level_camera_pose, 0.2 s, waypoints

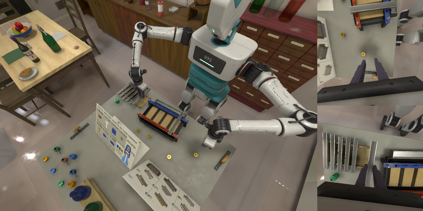R -174 857 597, -1 100 0, 76 1 -65, 21. L 238 794 207, -1 100 0, 55 0 84, 33. Base. Camera 986, -4 86 51, 100 5 0
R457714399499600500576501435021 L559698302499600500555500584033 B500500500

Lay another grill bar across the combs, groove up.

R463706393499600499577500436000
